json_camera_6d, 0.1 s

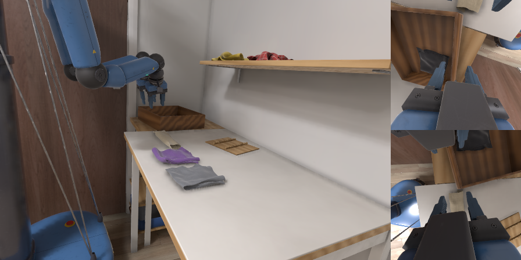R -196 -132 1147, -10 75 65, 87 -25 42, 50. L -257 -163 1258, 4 89 45, -87 25 -42, 50. Base. Camera 336, 8 -96 -25
{"right": {"position": [-0.196, -0.132, 1.147], "rotation": [-0.484, -0.608, 0.630, 0.870, -0.254, 0.423], "gripper": 0.050}, "left": {"position": [-0.257, -0.163, 1.258], "rotation": [0.485, 0.374, -0.791, -0.874, 0.250, -0.417], "gripper": 0.050}, "base": [0.000, 0.000, 0.000]}

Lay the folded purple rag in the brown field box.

{"right": {"position": [-0.196, -0.132, 1.146], "rotation": [-0.484, -0.609, 0.629, 0.870, -0.255, 0.423], "gripper": 0.050}, "left": {"position": [-0.257, -0.163, 1.257], "rotation": [0.484, 0.375, -0.790, -0.874, 0.251, -0.417], "gripper": 0.050}, "base": [-0.028, -0.037, -0.017]}
